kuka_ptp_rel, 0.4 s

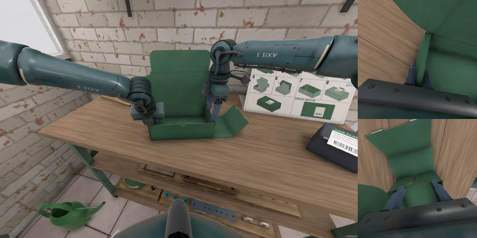R joints 116 27 -109 84 -66 86 -41, 504 -131 87, 0 0 -100, -100 -4 0, 68. L joints 122 27 -124 109 -96 60 -96, 507 110 28, 45 3 -89, 5 -100 0, 9. Torso joints 262. Base. Head 0 38. Camera 111 0 353, 79 0 -61, 0 -100 0

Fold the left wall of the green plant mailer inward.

R: PTP_REL {A1 0.07, A2 -0.03, A3 0.05, A4 -0.10, A5 0.07, A6 0.12, A7 -0.06}
L: PTP_REL {A1 -0.52, A2 0.00, A3 -0.31, A4 -0.08, A5 -0.32, A6 -0.53, A7 0.40}
L: GRIP(7.6)
SET_torso({t1 -1.1})
